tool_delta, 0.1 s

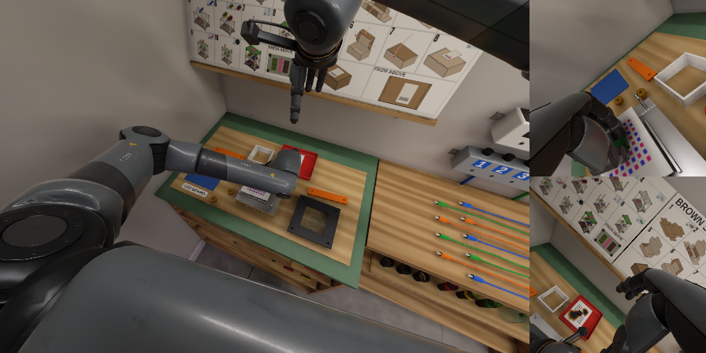R 77 257 377, 0 100 0, 27 0 96, 96, tips 17 -13 122, 29 106 123, 6 107 125, -18 107 121. L -22 628 394, 0 100 0, 91 0 -41, 10, tips 16 -34 123, 25 -61 124, 6 -60 124, -13 -42 57. Base. Head 16 56. Camera 710, 0 83 56, 100 0 0

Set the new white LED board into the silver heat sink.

R500500500 L500516504500500500490t503478491i499511496m500511495r500501500 B500500500
